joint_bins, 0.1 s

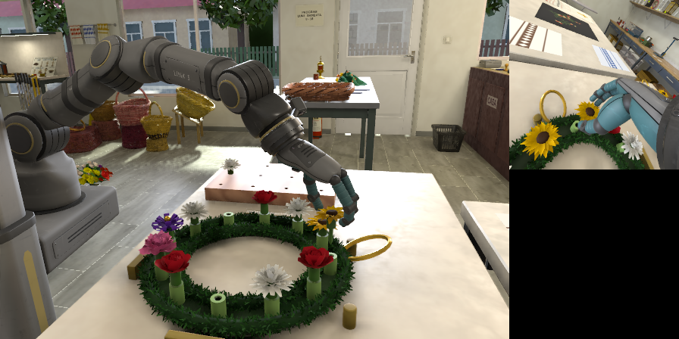R joints 90 53 -41 57 44 40 10, -140 -619 86, 23 -21 -95, -69 -73 0, 41, tips 12 12 104, 18 66 105, 3 66 105. Torso joints 521. Base. Camera -664 -597 317, 94 16 -31, 16 -99 -3

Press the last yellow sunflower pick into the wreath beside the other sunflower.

127 130 127 130 132 126 125 84 128 128 128 128 128 128 128 128 128 128 128 128 128
